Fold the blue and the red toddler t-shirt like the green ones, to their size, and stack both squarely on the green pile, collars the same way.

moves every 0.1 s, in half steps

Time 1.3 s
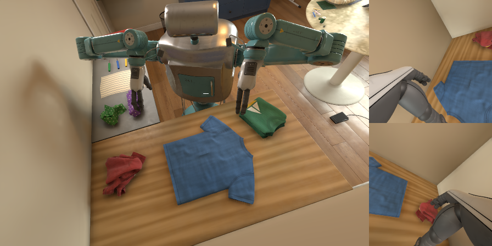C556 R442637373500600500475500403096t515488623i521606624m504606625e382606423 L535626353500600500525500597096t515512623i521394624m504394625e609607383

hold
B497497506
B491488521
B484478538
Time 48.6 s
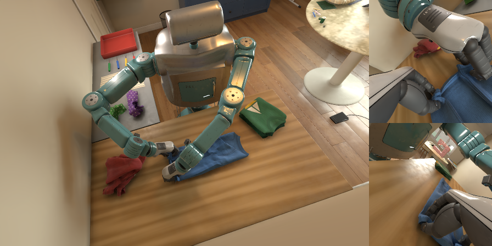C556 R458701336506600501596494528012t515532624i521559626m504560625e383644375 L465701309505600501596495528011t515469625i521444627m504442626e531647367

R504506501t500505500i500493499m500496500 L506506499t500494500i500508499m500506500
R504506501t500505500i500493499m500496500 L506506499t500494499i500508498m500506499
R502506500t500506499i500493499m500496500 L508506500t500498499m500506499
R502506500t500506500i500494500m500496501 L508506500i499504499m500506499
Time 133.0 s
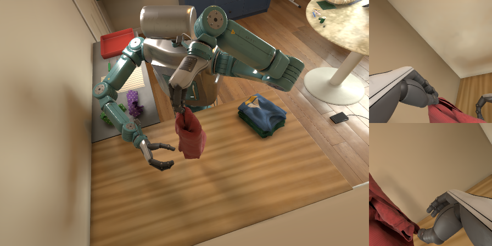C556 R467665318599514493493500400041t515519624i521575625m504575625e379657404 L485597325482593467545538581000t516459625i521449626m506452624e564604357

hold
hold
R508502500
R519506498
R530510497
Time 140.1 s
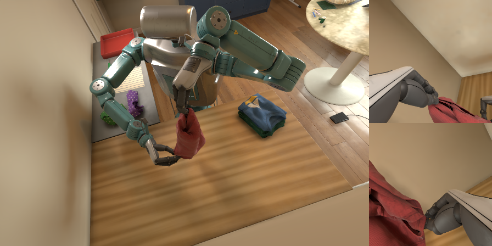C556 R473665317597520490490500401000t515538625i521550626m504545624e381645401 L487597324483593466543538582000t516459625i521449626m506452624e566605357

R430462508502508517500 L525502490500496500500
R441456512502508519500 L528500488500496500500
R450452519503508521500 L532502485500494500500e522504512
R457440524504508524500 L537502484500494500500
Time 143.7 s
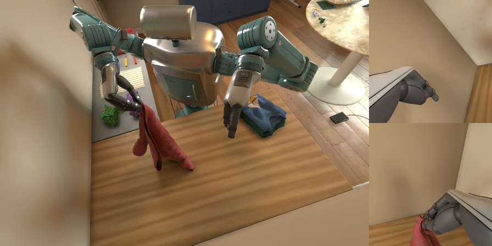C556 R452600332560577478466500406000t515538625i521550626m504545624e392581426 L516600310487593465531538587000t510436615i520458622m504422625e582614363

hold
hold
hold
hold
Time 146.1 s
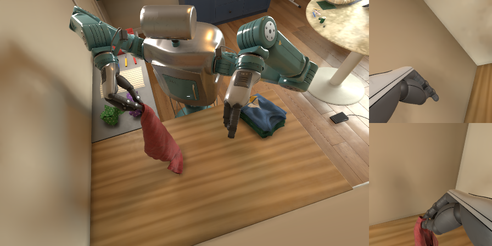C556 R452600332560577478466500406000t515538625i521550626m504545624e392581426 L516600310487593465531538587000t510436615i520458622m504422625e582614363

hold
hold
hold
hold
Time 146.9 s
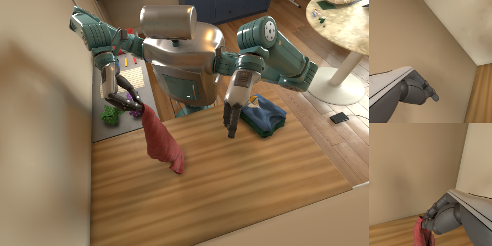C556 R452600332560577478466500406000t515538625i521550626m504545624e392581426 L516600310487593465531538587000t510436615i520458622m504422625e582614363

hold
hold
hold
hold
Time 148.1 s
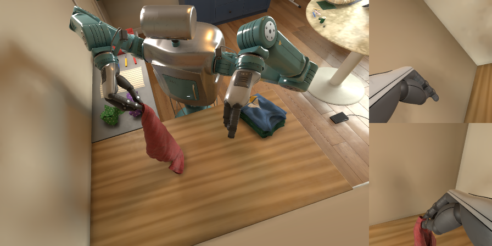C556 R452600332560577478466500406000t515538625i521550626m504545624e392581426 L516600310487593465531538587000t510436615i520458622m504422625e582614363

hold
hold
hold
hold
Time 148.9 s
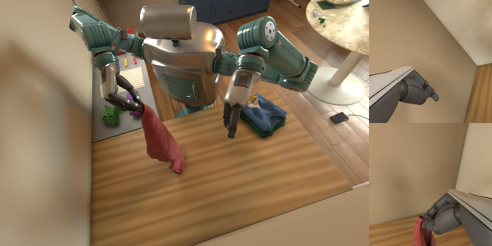C556 R452600332560577478466500406000t515538625i521550626m504545624e392581426 L516600310487593465531538587000t511435614i520458622m504423625e582614363

R504484499499498496500 L512512503507500514500t501539508i502475504m500508500
R506476499498500493500e495512488 L517518504511500521500t500543509i503466505m500498500
R509472498498500491500e492516484 L521522507514502526500t502535505i502476503m500492500
R507470498498498491500e494516484 L523526508513502530500t503518502i500486500
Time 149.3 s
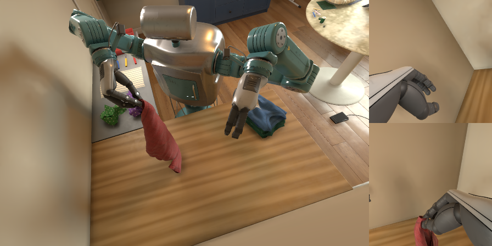C556 R454595332564574478467500406000t515538625i521550626m504545624e391583424 L519603311474592472527535590033t511476623i523428627m504426626e587619366

R509468498496498491500e501508488 L522526510513500530500
R511470497496498491500 L518528509516500529500
R511472497496498491500 L517528508516502529500i499499500
R511472497498498491500 L515530508515502531500t501500500
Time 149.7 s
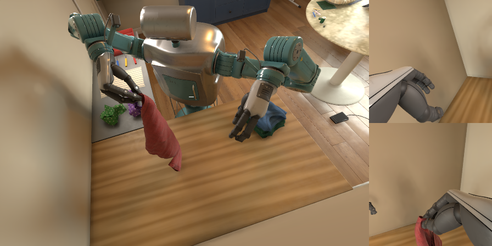C556 R456589331569569477468500405000t515538625i521550626m504545624e391584422 L522609313455587482520530593045t514484624i522423626m504424626e594627372

R513472497498500491500 L515530508513502530500t501499500i499501499
R514474495496500491500 L511530507513502530500
R514476495496498491500 L509532506516500529500
R514478495496498491500 L504532507516500529500
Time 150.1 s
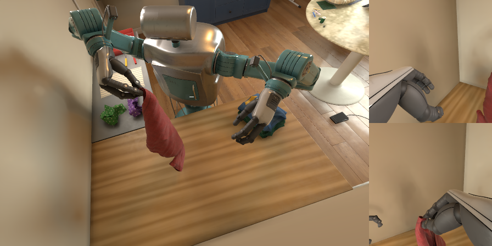C556 R459583330573564476469500405000t515538625i521550626m504545624e393584420 L524615315436577491515524596044t515483624i521424625m504424626e599633380

R514478495496498491500 L502534507515502531500
R516480496499498489500 L502534507513502530500
R516480496499498489500 L502534507514500528500
R516480494498498491500 L500536508516502529500
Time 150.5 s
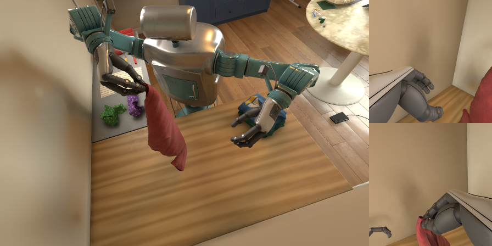C556 R462578329578558476471500404000t515538625i521550626m504545624e395585418 L524622317421562499511516598044t515483624i521424625m504424626e604637388

R516480494496498491500 L498538510515502531500
R518482494496498491500 L498538510513502530500
R518482492496498491500 L497538512514502528500
R520484493498498491500 L499538512514502528500
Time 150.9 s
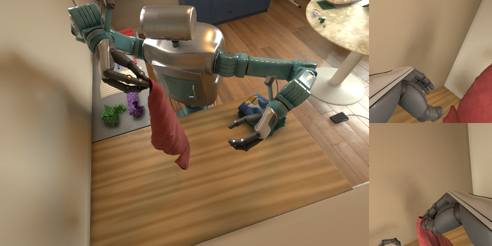C556 R466575328581553476472500404000t515538625i521550626m504545624e397585416 L523628319411546505510509599044t515483624i521424625m504424626e606641396

R520486493498500491500 L499538512514500528500e507522529
R516488494498500491500 L500530508513500524500
R511492497 L499520506508500516500
L500512502504500507500
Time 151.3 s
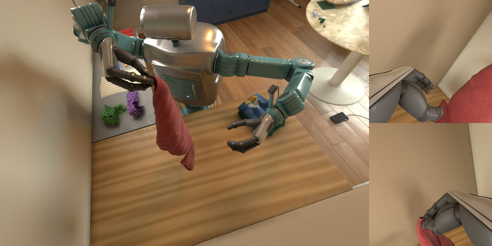C556 R470571327585548476473500404000t515538625i521550626m504545624e400585415 L523635321404527509510500600044t515483624i521424625m504424626e607644401

R502498499499500498500 L500504502
hold
R500500500500500500500
hold
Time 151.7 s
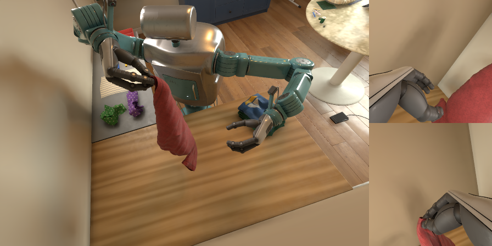C556 R470571326585547476473500404000t515538625i521550626m504545624e400585415 L523635322404526509510500600044t515483624i521424625m504424626e607644401

hold
hold
hold
hold
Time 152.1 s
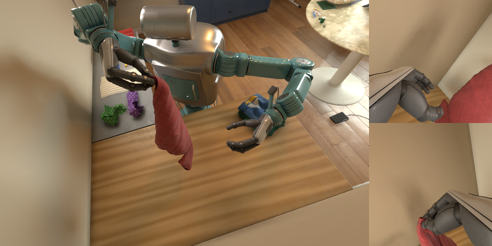C556 R470571326585547476473500404000t515538625i521550626m504545624e400585415 L523635322404526509510500600044t515483624i521424625m504424626e607644401

hold
hold
hold
hold
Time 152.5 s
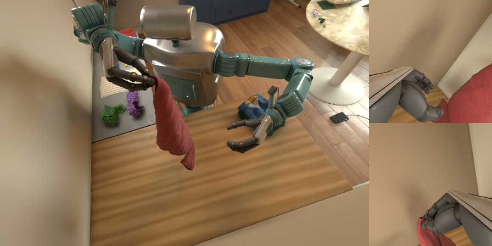C556 R470571326585547476473500404000t515538625i521550626m504545624e400585415 L523635322404526509510500600044t515483624i521424625m504424626e607644401

hold
hold
hold
hold
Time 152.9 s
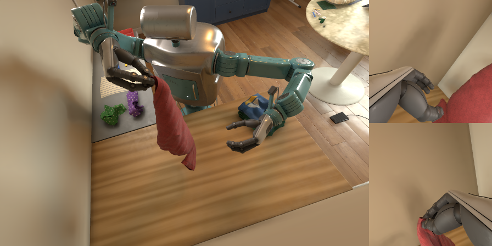C556 R470571326585547476473500404000t515538625i521550626m504545624e400585415 L523635322404526509510500600044t515483624i521424625m504424626e607644401

hold
hold
hold
hold
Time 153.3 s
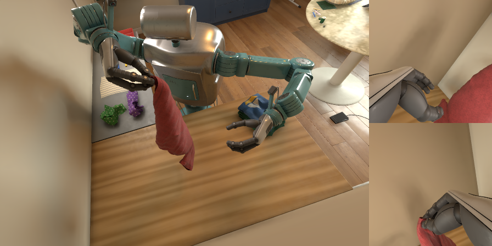C556 R470571326585547476473500404000t515538625i521550626m504545624e400585415 L523635322404526509510500600044t515483624i521424625m504424626e607644401

hold
hold
hold
hold
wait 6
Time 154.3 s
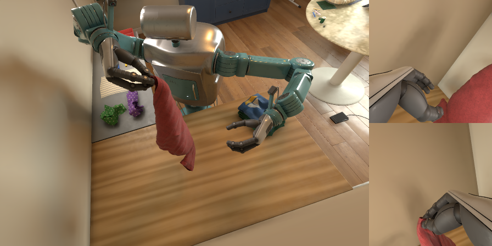C556 R470571326585547476473500404000t515538625i521550626m504545624e400585415 L523635322404526509510500600044t515483624i521424625m504424626e607644401

R495500503502500507500
R490500506504500516500
R486500507506500524500
R484500508507500531500
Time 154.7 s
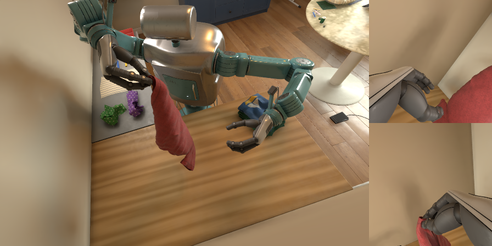C556 R468572327580556477472500404000t515538625i521550626m504545624e403584415 L523635322404526509510500600044t515483624i521424625m504424626e607644401

R483502510508500533500
R483502510510500533500
R486502507510500533500
R490502506508500533500
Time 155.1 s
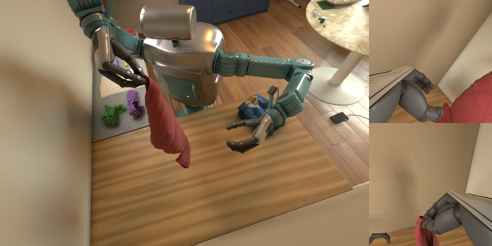C556 R464573330564575482473500404000t515538625i521550626m504545624e414582414 L523635322404526509510500600044t515483624i521424625m504424626e607644401

R494502507506500532500
R496502507502502533500
R500504508498504534500
R500504508494506533500
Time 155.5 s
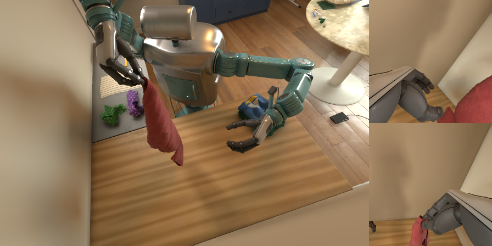C556 R462574331544588483472496404000t515538625i521550626m504545624e431583413 L523635322404526509510500600044t515483624i521424625m504424626e607644401

R498502508492508533500
R499502506492508531500
R502504507492506531500
R504504507492506533500
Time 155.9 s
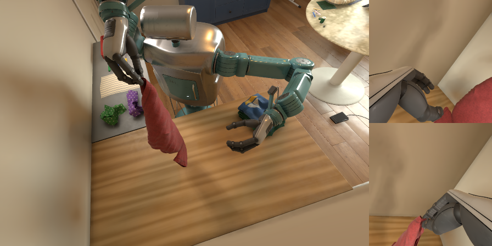C556 R462575332521595477469484406000t515538625i521550626m504545624e433581416 L523635322404526509510500600044t515483624i521424625m504424626e607644401

R501504506490506533500
R503504505492506533500e505498505
R503504505492506533500
R505506505492506533500e508502500
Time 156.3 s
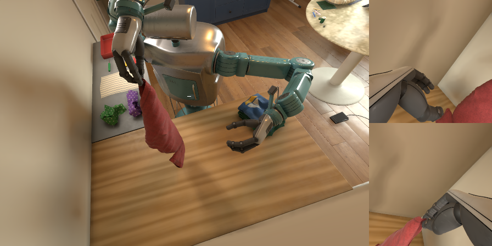C556 R461576333496596471471471409000t515538625i521551626m504544624e434580417 L523635322404526509510500600044t515483624i521424625m504424626e607644401

R503506505492506533500
R503506503492506531500
R503504503492506531500e509504498
R503504503492506531500
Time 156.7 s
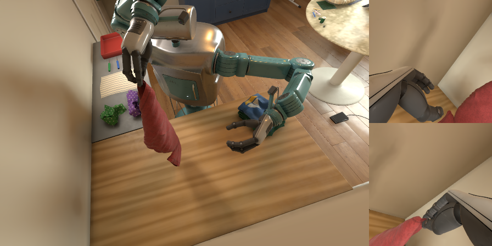C556 R461577334472590466475459412000t515538625i521551626m504544624e436580418 L523635322404526509510500600044t515483624i521424625m504424626e607644401

R504506501494504525500
R504504501496504517500
R501502502498502510500
R500500500
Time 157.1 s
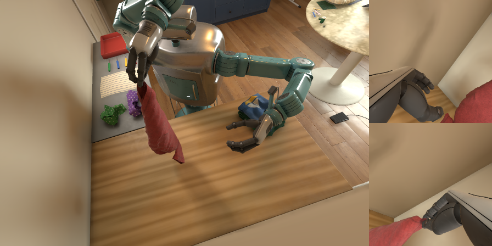C556 R461577334459584464479453414000t515538625i521551626m504544624e438580418 L523635322404526509510500600044t515483624i521424625m504424626e607644401

hold
hold
hold
hold
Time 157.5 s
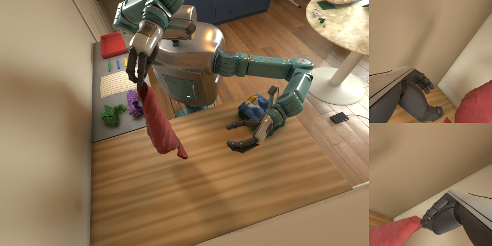C556 R461577334459584464479453414000t515538625i521551626m504544624e438580418 L523635322404526509510500600044t515483624i521424625m504424626e607644401

hold
hold
hold
hold
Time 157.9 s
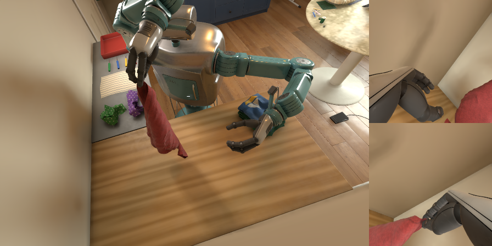C556 R461577334459584464479453414000t515538625i521551626m504544624e438580418 L523635322404526509510500600044t515483624i521424625m504424626e607644401

hold
hold
hold
hold
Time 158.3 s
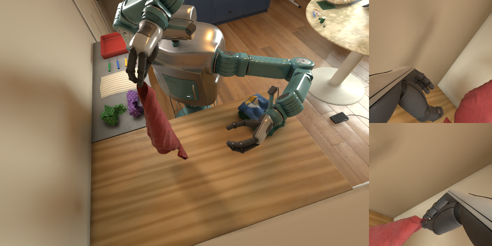C556 R461577334459584464479453414000t515538625i521551626m504544624e438580418 L523635322404526509510500600044t515483624i521424625m504424626e607644401

hold
hold
hold
hold
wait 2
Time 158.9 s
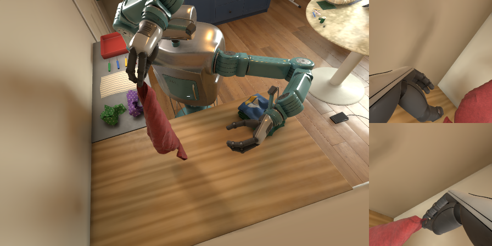C556 R461577334459584464479453414000t515538625i521551626m504544624e438580418 L523635322404526509510500600044t515483624i521424625m504424626e607644401

R498500501500494500500 L498500500
R498500501500488500500 L494502499500500502500
R496500501500482500500 L490502500
R496500501500476498500 L488502499
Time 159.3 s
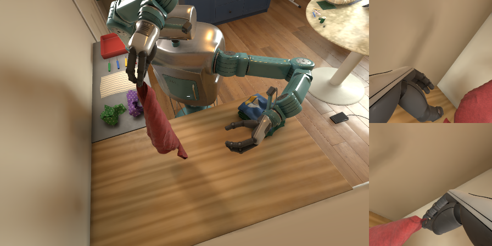C556 R461577334463584460488453413000t515538625i521550626m504544624e432579418 L521635321404525509510500600044t515483624i521424625m504424626e607644401

R496500501500474498500 L488502499500498502500
R496500501500474500500 L488502499
R498500501500474500500 L490502498501498502500
R496500501500474500500 L490502498
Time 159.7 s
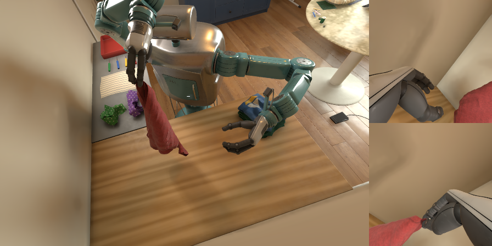C556 R460577334471584454505453412000t515538625i521550626m504544624e420578419 L519636321403524508508500600044t515483624i521424625m504424626e607643400

R494500501500474500500 L488502499500498502500
R496500501500474500500 L488502499499498504500
R496500501500474498500 L488502497
R496500501500474498500 L488502497
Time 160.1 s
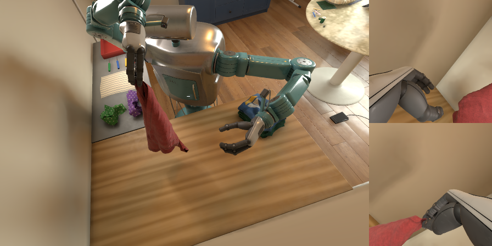C556 R460577334481584449521453414000t515538625i521550626m504544624e411579418 L516636321403522507507500600044t515483624i521424625m504424626e607643399

R496500501500474500500 L488502499500500502500
R496500499500474500500 L488502499500498502500
R496500499500474500500 L490502498501498502500
R494500501500474500500 L488502497
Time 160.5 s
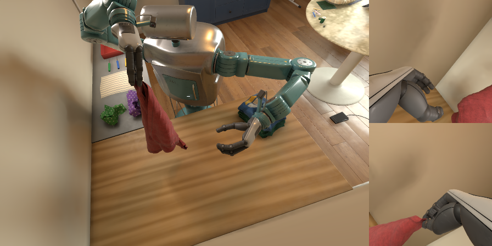C556 R459578334491584446537453420000t515538625i521550626m504544624e403583417 L514637320402520506507500600044t515483624i521424625m504424626e607642398

R494500501500474500500 L488502497500500502500
R496500499500474498500 L488502499499498504500
R496500499500474500500 L488502499
R494500499500474500500 L488502499
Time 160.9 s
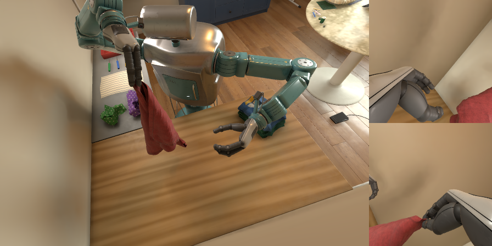C556 R458577334501584445552453429000t515538625i521550626m504545624e397587414 L511637320402519506506500600044t515483624i521424625m504424626e606641396

R494500499500474500500 L488502497500500502500
R496500499500474500500 L490502498
R496500499500474500500 L490504498501498502500
R496500499500474500500 L488502499501498502500
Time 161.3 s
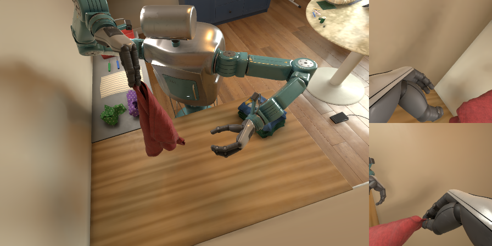C556 R458577334511584447565453440000t515538625i521550626m504545624e394592411 L509637319402517505505500600044t515483624i521424625m504424626e606641395

R494500499500474500500 L488502499500498502500
R496500499500474500500 L488502497500498502500
R496500499500474498500 L488502497
R496500499502474500500 L488502499500500502500
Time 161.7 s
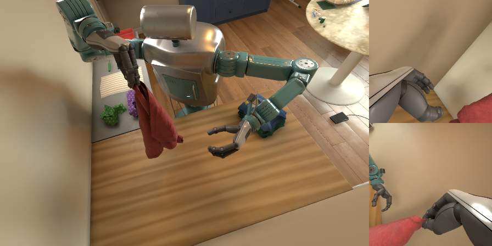C556 R457578334522584450575453453000t515538624i521550626m504545624e394596408 L506638319401516504504500600044t515483624i521424625m504424626e605639393

R496502499502474500500 L488502499500498502500
R498502500500476500500 L490504498500498502500
R496500499500480500500 L492502498
R496500499500486500500 L494500499501500502500
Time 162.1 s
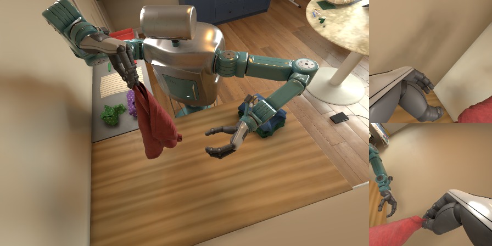C556 R457578334529584454581453466000t515538624i521550626m504545624e397598405 L504638319401514503503500600044t515483624i521424625m504424626e605639391

R500500500
R500500500500498500500
hold
hold
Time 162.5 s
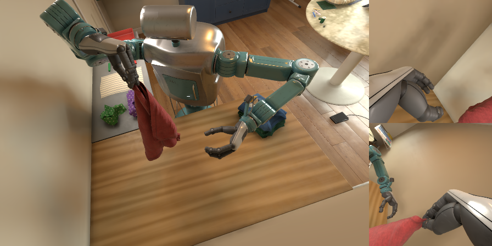C556 R457578334530584455582453468000t515538624i521550626m504545624e397599404 L504638319401514503503500600044t515483624i521424625m504424626e605638391

hold
hold
hold
hold
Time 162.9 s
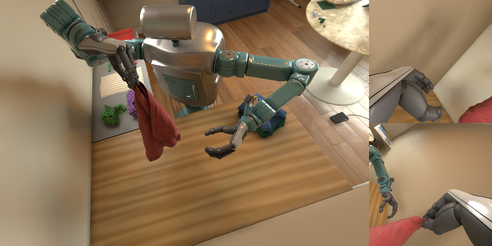C556 R457578334530584455582453467000t515538624i521550626m504545624e397599404 L504638319401514503503500600044t515483624i521424625m504424626e605638391

hold
hold
hold
hold
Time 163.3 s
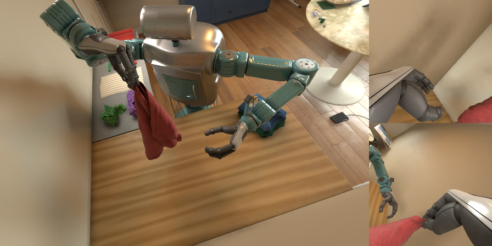C556 R457578334530584455582453467000t515538624i521550626m504545624e397599404 L504638319401514503503500600044t515483624i521424625m504424626e605638391

hold
hold
hold
hold
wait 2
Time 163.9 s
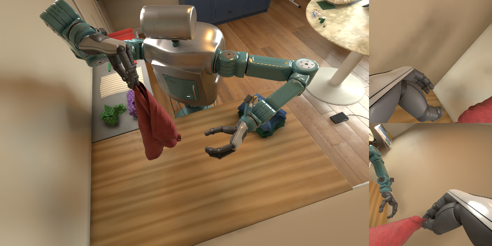C556 R457578334530584455582453467000t515538624i521550626m504545624e397599404 L504638319401514503503500600044t515483624i521424625m504424626e605638391

hold
hold
hold
hold
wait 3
